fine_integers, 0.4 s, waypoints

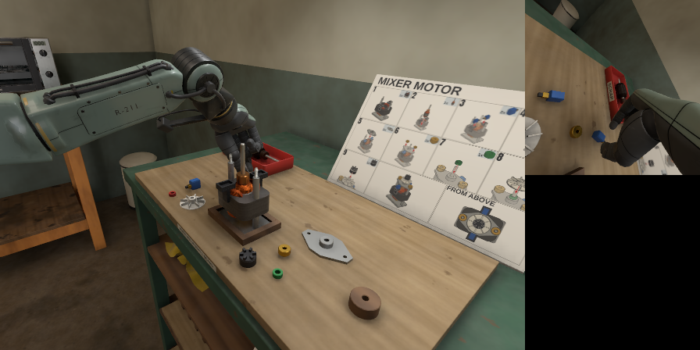R 674 248 69, 35 -14 -93, 36 93 0, 17, tips 20 31 148, 21 80 150, 7 52 90, -14 48 80. Camera 524 -346 350, 27 86 -43, 96 -29 2
67439,24829,6872,5093,27194,-999,1651,1974,3065,14841,2053,8026,14971,746,5225,8952,-1354,4840,8016

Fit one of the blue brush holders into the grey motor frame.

67497,24774,5737,5165,27185,-998,1102,1973,3428,14789,2005,7812,14964,845,5225,8953,-1354,4841,7866
